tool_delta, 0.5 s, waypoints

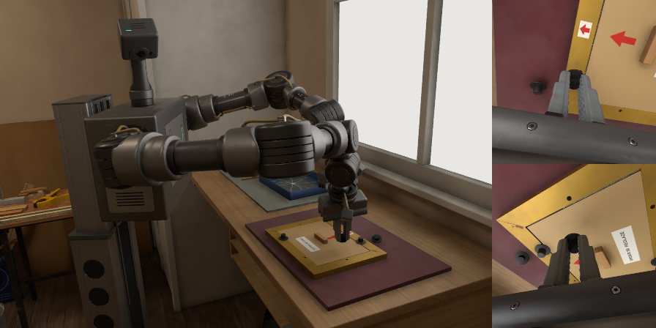R 224 478 935, 7 97 25, -99 10 -11, 12. L 253 477 1100, 3 99 -10, -93 -1 -36, 12. Base. Camera 556, -2 28 96, 100 5 0

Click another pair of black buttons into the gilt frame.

R505600491486526469488 L500512504501488498488 B500500500
